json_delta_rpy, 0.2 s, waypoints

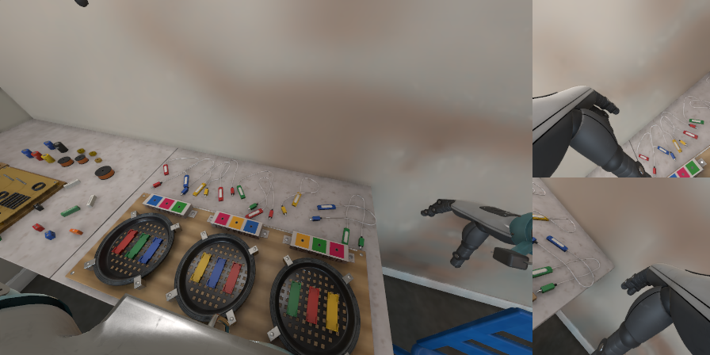R 440 -315 134, 0 0 -100, 99 17 0, 96, tips 15 -12 123, 21 106 124, 4 106 125. L 378 377 509, 0 0 -100, -100 0 0, 71, tips 15 12 123, 15 -104 124, 6 -43 75. Base. Head 16 48. Camera 162 22 523, 64 18 -74, 27 -96 0

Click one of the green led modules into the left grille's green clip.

{"right": {"position": {"x": -0.2, "y": -0.9, "z": 1.0}, "thumb": {"thumb_x": -0.1, "thumb_y": 0.1, "thumb_z": 0.0}, "index": {"index_x": 0.0, "index_y": -0.1, "index_z": 0.0}}, "left": {"position": {"x": 2.7, "y": -9.6, "z": -20.0}, "rotation": {"roll": 0.0, "pitch": -0.1, "yaw": 0.0}, "grip": 0.57, "thumb": {"thumb_x": 0.0, "thumb_y": -12.0, "thumb_z": 1.0}, "index": {"index_x": 0.0, "index_y": 16.0, "index_z": 1.0}, "middle": {"middle_x": 0.0, "middle_y": -0.4, "middle_z": 0.7}}, "base": {"forward": -0.1, "left": 0.7, "turn_left": 0.0}, "head": {"pan": -0.2, "tilt": 0.0}}
